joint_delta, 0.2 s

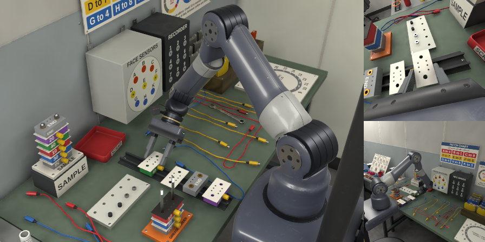R joints 20 62 83 48 64 37, 510 -9 41, 1 71 -71, 100 -1 1, 49. Torso joints 516. Base. Camera -93 826 943, 42 -69 -59, -85 -52 1

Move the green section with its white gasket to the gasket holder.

R499501500500500500512 B500500500
